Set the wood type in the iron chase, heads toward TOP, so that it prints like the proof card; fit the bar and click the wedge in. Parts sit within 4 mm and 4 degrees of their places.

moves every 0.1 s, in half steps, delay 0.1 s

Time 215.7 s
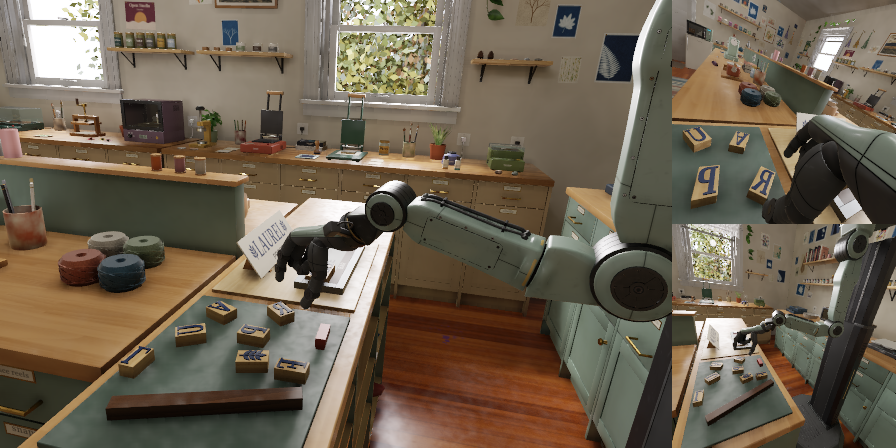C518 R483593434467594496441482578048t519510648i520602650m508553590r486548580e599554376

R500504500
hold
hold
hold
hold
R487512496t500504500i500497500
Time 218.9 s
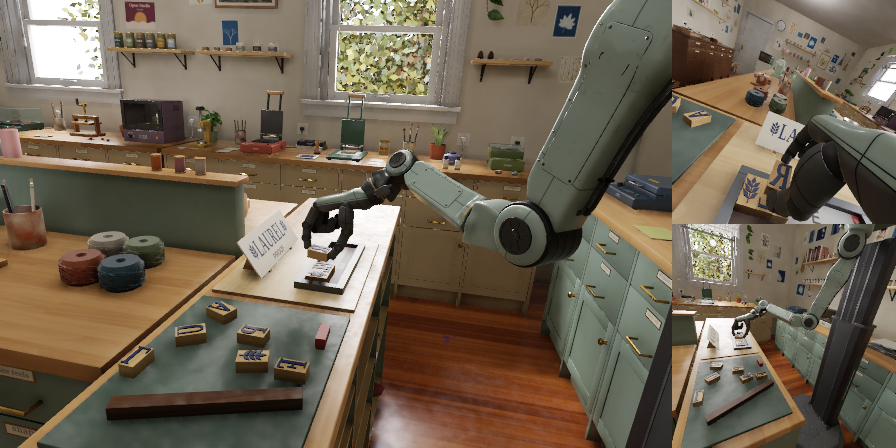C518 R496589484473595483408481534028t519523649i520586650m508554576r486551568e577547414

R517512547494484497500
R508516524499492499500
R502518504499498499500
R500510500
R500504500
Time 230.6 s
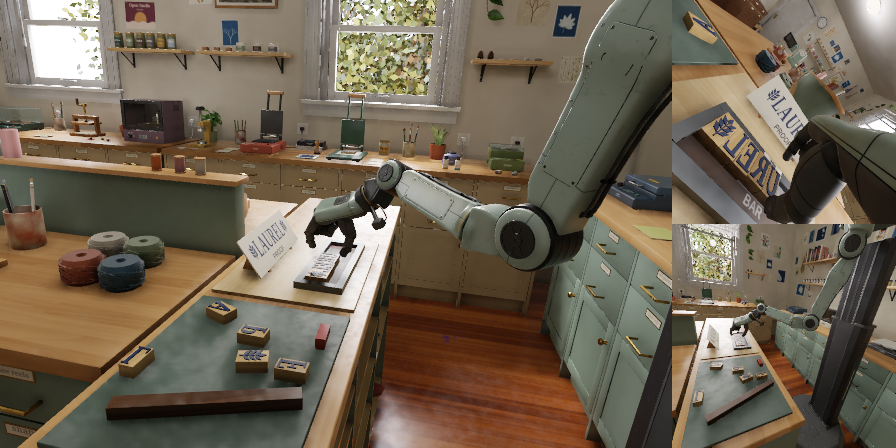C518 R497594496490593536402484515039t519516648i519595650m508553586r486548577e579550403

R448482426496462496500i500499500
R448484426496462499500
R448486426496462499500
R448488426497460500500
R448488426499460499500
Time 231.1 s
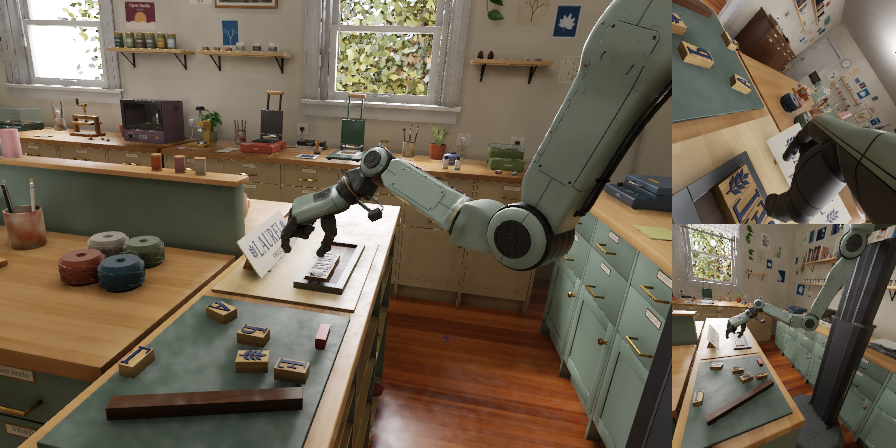C518 R482589475480594529403486480037t519518648i519594650m508552589r486548579e575550403

R446490425499462499500
R446492425500462500500
R448496424500460500500
R446498425501460501500
R446502425503462500500
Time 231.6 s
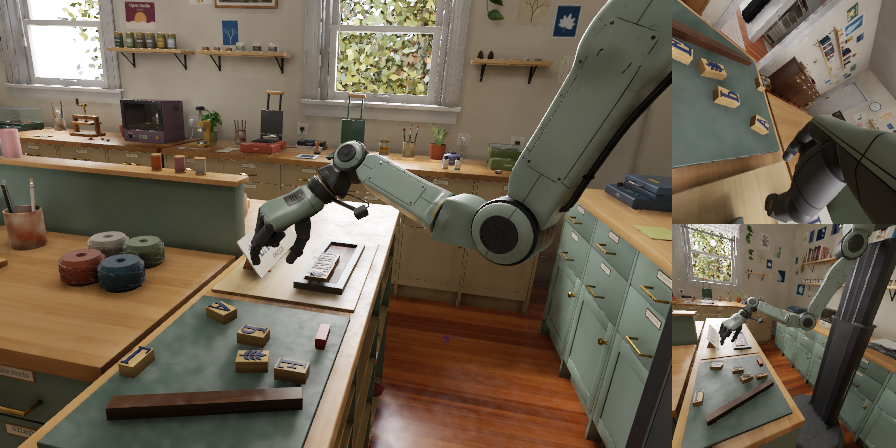C518 R468587455472594521417487446036t519518648i519594650m508552589r486548579e568548404

R446508425501462499500
R446512425503462500500
R448516426504462498500
R452516433504466498500
R466518454503476500500
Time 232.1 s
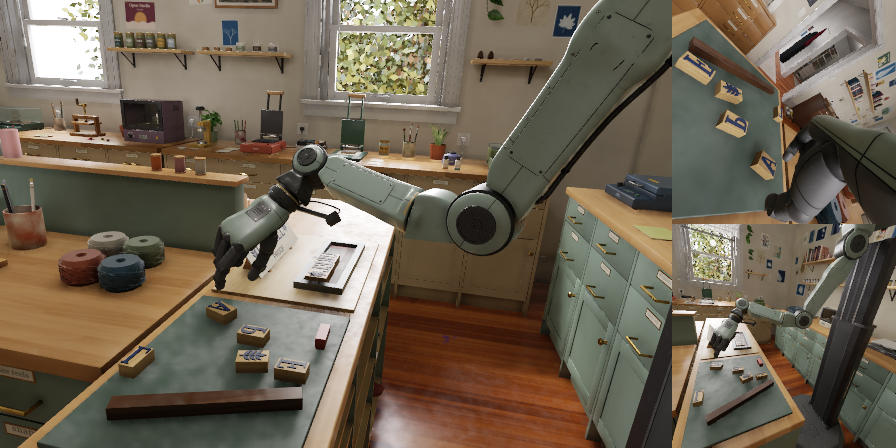C518 R453591434468593515440492420036t519518648i519594650m508552589r486548579e557544405

R484520475500488500500
R494514492499496501500
R499508499
hold
hold
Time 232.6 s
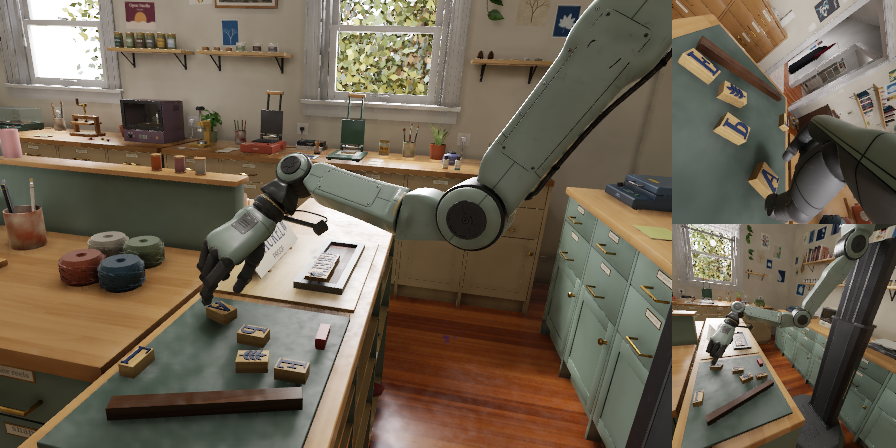C518 R451594431466593513445491417036t519518648i519594650m508552589r486548579e555543405

hold
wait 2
R497514500t500503500i500497500
R494528500t500504500i500495500
R494532500t500504500i500495500
R496530502t500504500i500495500
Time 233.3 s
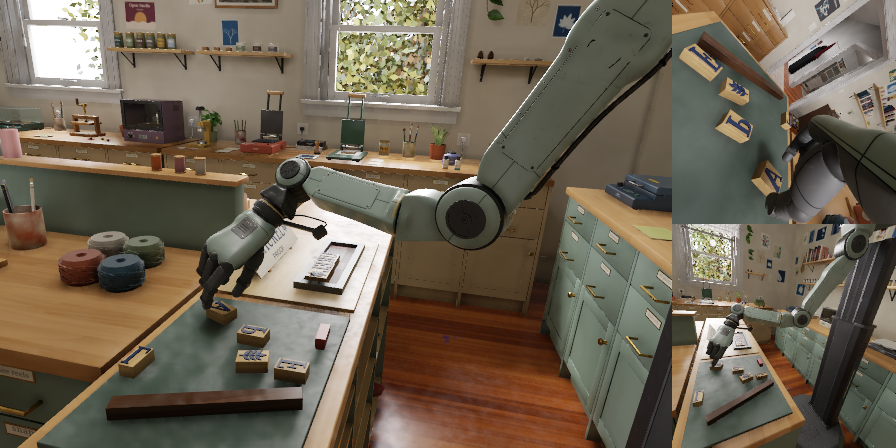C518 R450598431466593513445491417032t519521648i519590650m508552589r486548579e554543405

R500524500t500503500i500495500
R500516500t500503500i500495500
R500508500t500504500i500495500
Ri501495500
Rt501504500i501495500
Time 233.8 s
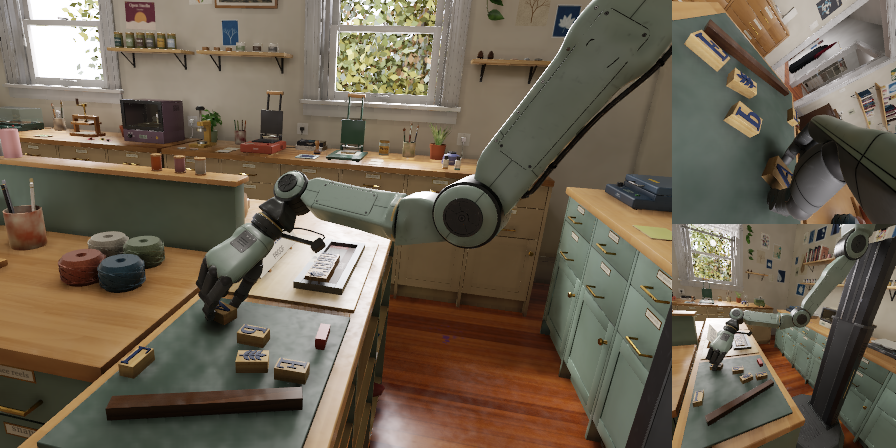C518 R450603431466593513445491417023t519526648i520583650m508552589r486548579e553542405

Rt501504500i501495500
Rt500504500i500495500
R499500499500502500500t500499500i499500500
R499490499499508499500t501505499i501495498m500500499r500500499
R499480499499516499500t502511498i502489497m500500496r500500497
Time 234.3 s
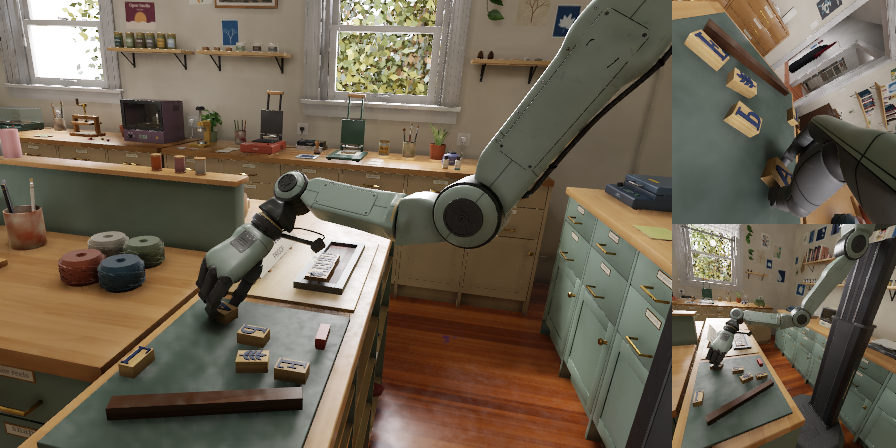C518 R449603431467593513443491418019t519528649i520579650m508552589r486548579e554543405

R499484499497532495500t501511498i501490498r500500496
R500494497495546493500t500506499i500495499m500500496r500500496
R497496497496552496500t500507499m500500496r500500497
R498500496497554497500t500508498i501493498m500500496r500501497
R497500497498554496500t501510498i502491498m500500496r500501497
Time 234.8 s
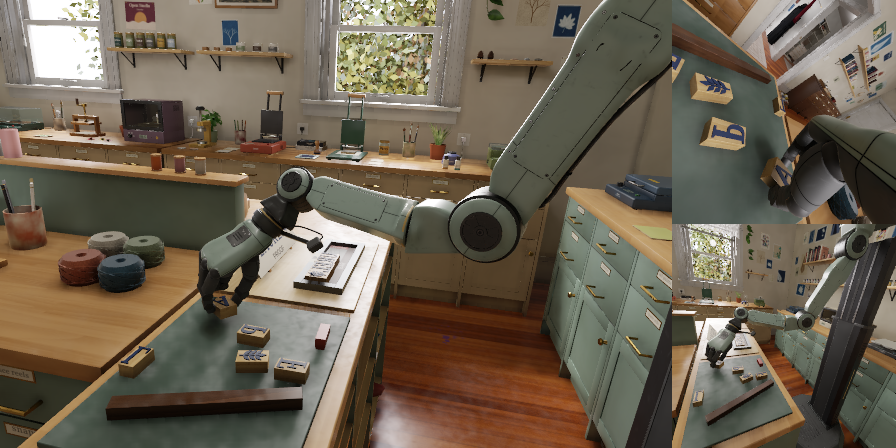C518 R449600431477595520417492445017t519529649i520578650m508553583r486548574e560547397

R497500497501554496500t501511497i502490497m500500496r500501497
R499500499503552497500t501513498i501488497m500500496r500501497
R498500496503550500500t501514497i501487496r500501497
R496500496504550501500m500501498
R497500497507548501500r500501498
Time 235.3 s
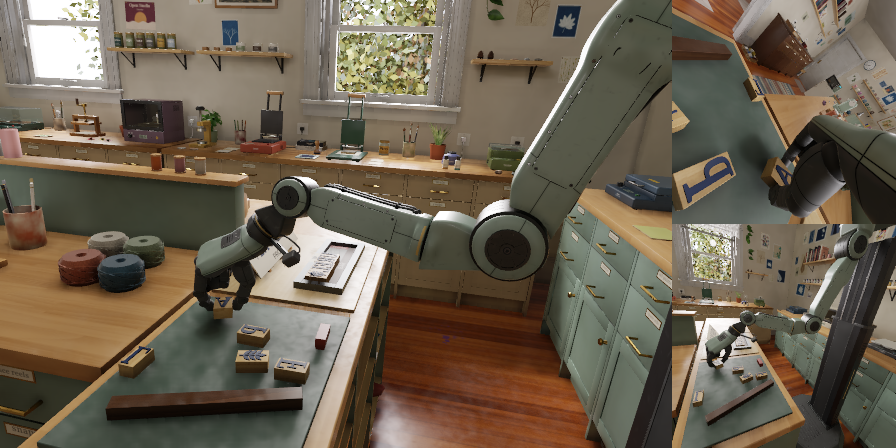C518 R449600431492596528401494491016t519530648i521577650m509553577r486550569e564549390

R497500497510548501500m500501499
R498502496510548501500
R497508497509536502500
R499518499504520501500
R501518499
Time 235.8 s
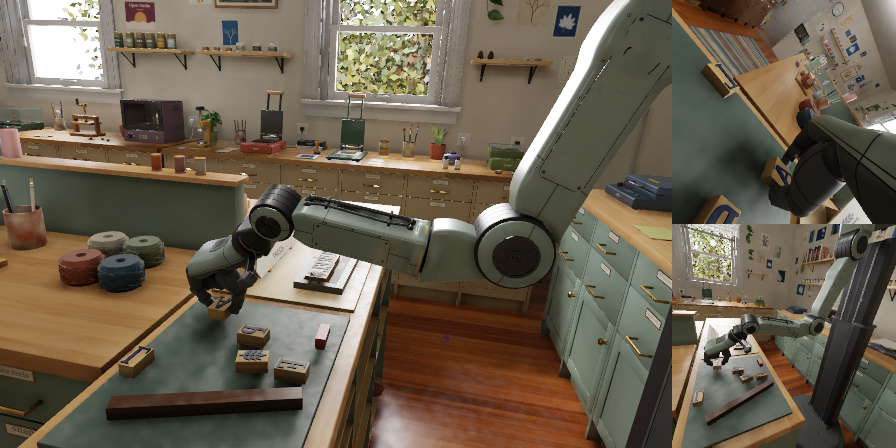C518 R449601431503593536405492529017t519530648i521577650m509554576r486551567e561549387

Rt501512497i502489497r500501500
Rt501507499i501494499
Rt501505499i501495499
hold
R499502501t500503499i500497499
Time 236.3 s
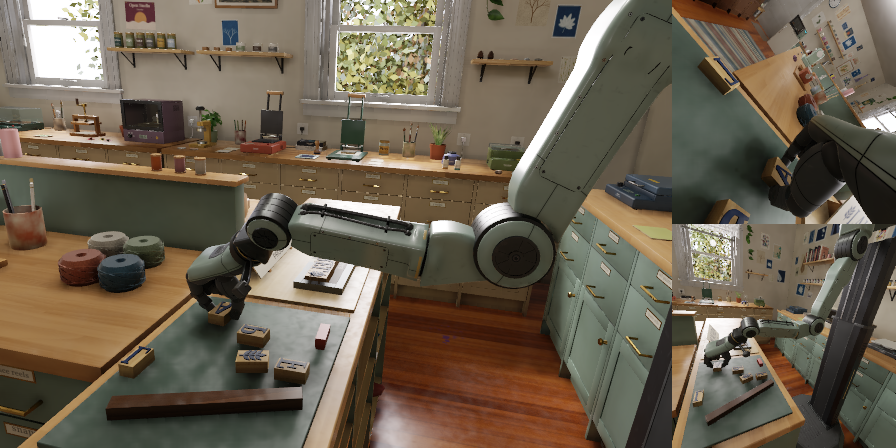C518 R449603430504593536405492531018t519529648i521578650m509554576r486552567e561549386

Rt500501500i500499500
R500502500t500500501i500501500
Rt500499500
Ri500501500
R500502503t501498500i500501500
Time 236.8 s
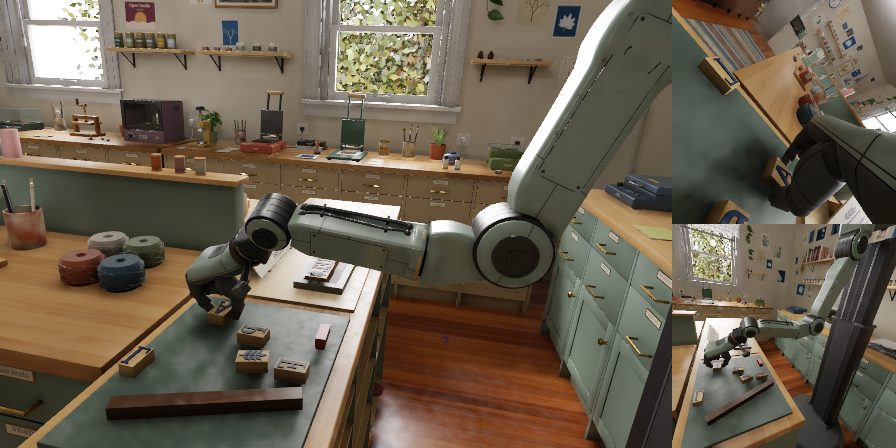C518 R449603430504593536405492531020t519528648i521580650m509554576r486552567e561549386

R500500503t500494500i499506500m500500501r500499501
R499498501t500490500i499510500m500499506r500498505
R499482501t501485500i499512500m500500507r501497508
R499458501t501486500i500512500m499500507r501497508
R500452500497486500500t500490500i500511500m499500507r500499506
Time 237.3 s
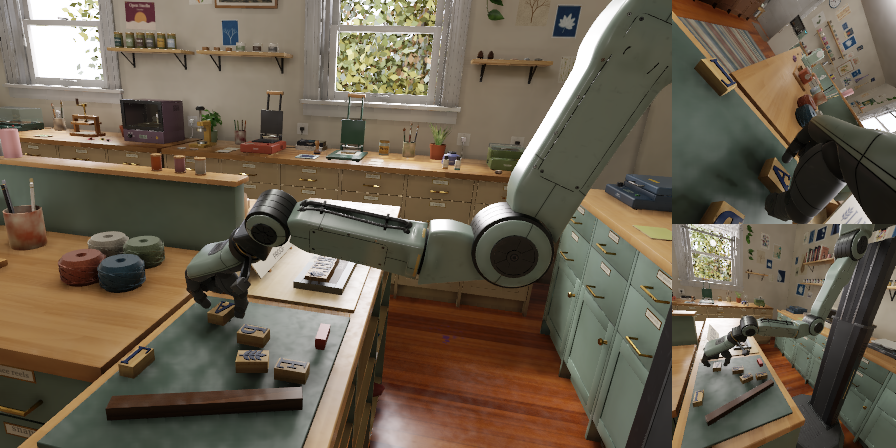C518 R449599431504593536405492531041t520513648i519594650m508553583r487549575e561549387

R503464500494466497500t500496500i500508500m500499506r500500504
R506480503490454496500t500500501
R506490503490450496500t500501500i500502500
R506498503491448498500r500500501
R503500503493446499500
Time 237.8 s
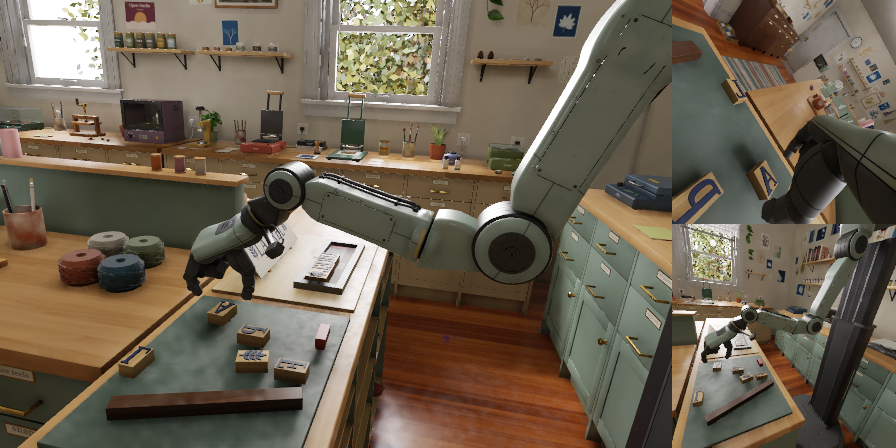C518 R450593431493596529401496491048t519510649i519602650m508552589r487548579e563549391

R503498503493446499500
R504498504494444500500
R506500503496444502500
R506500503497444503500
R506498503500444503500
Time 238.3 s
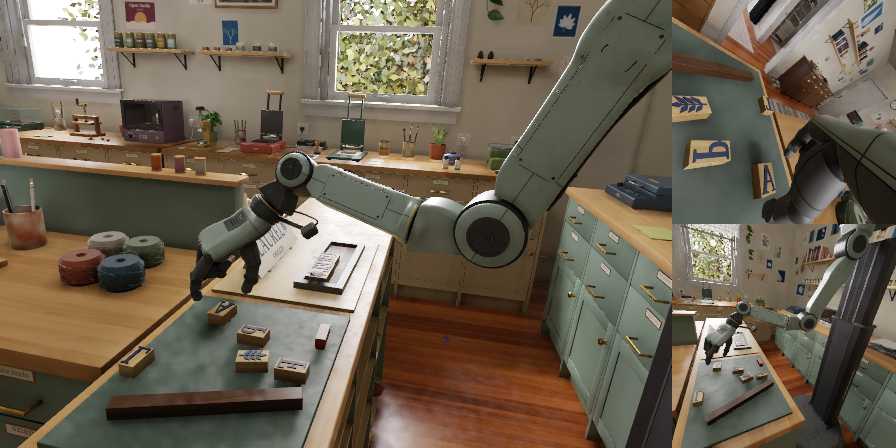C518 R450593431479596518419494442048t519510649i519602650m508552589r487548580e558546400

R504498504502444504500
R504500504503444505500
R504500504503444505500
R504500501505450507500
R504500501503464505500
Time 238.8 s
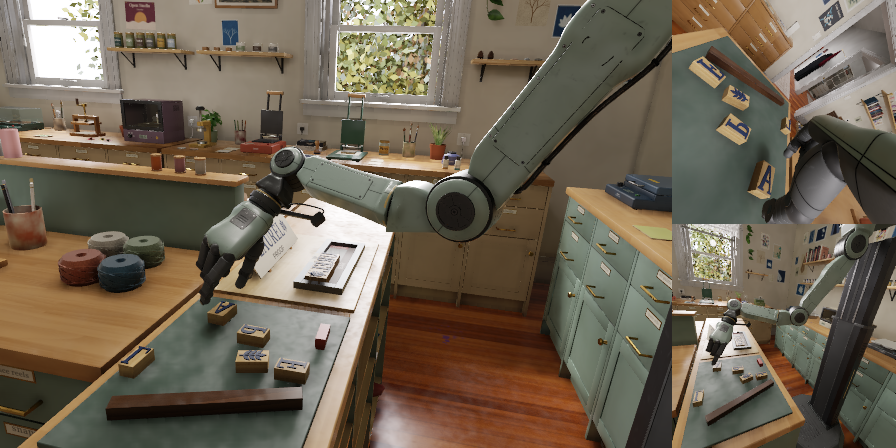C518 R451592431466594508459493409048t519510649i519602650m508552589r487548580e550540409

R504502501503478503500
R501502501501490501500
R500506500
hold
hold
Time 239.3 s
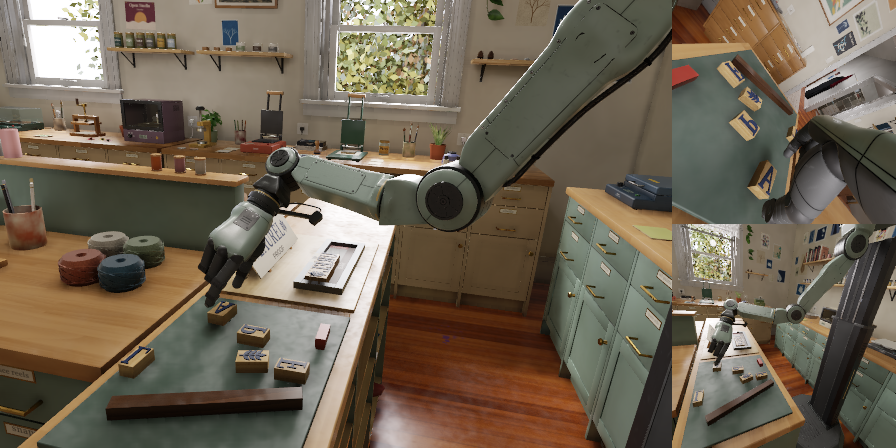C518 R451593432464593505469493405048t519510649i519602650m508552589r487548580e548538411

hold
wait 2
R497514497t500503500i500498500
R494528495500498500500t500506500i500495500
R496532496
R496530499t500505500i500495500
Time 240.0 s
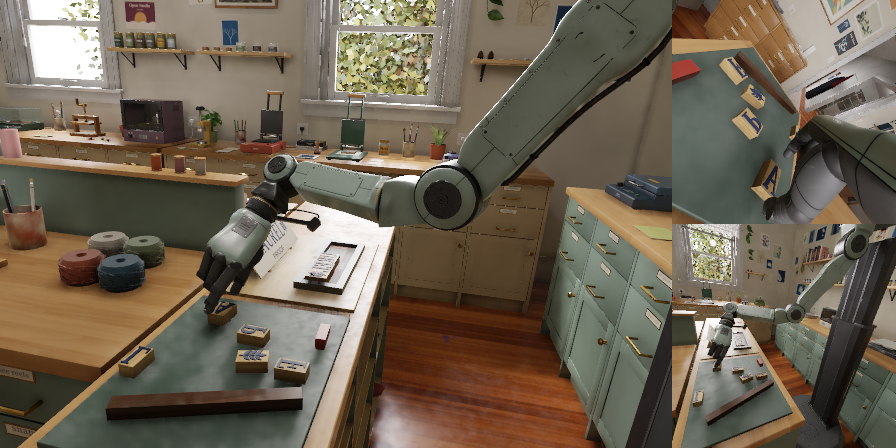C518 R450598431464593505469493405041t519515649i519598650m508552589r487548580e547537411

R499524499t500504500i500495500
R500516500t500504500i500495500
R500508500t500504500i500495500
Rt500504500i500495500
Rt500504500i500494500
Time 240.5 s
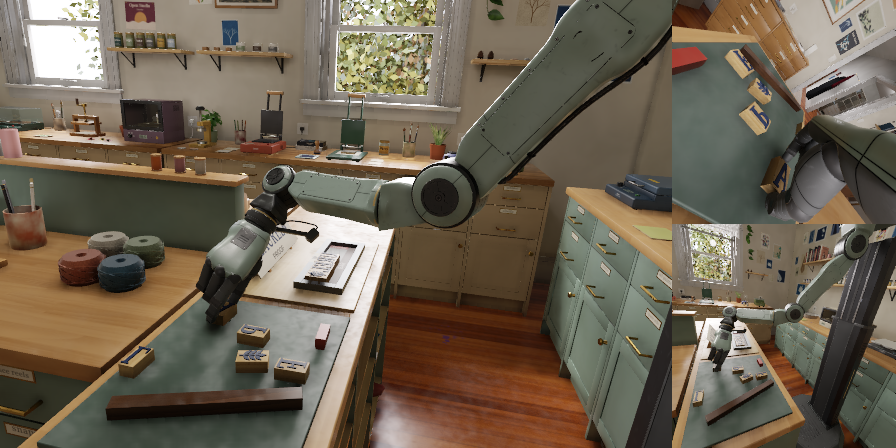C518 R450602431464593505469493405032t519521649i520590650m508552589r487548580e546537411

R500500500t500503500i500495500
Rt501500500i500498500
R500496500t501506499i501494499m500500499r500500499
R501476501t501512498i502488497m500500496r500500496
R505454507500504500500t501515498i502485497
